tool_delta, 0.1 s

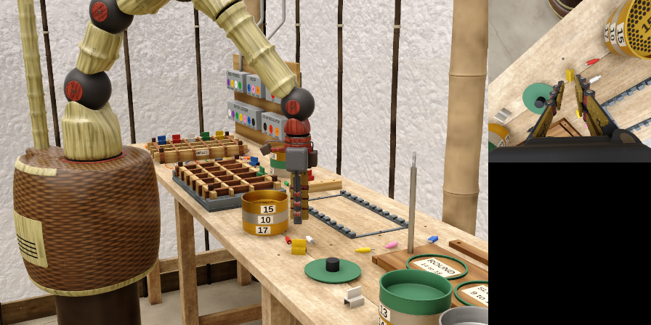R 122 498 1418, 0 100 1, 20 -1 98, 24. Base. Camera 605, -1 25 97, 100 3 0

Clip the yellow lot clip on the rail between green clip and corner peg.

R496496522501499501500 B500500500
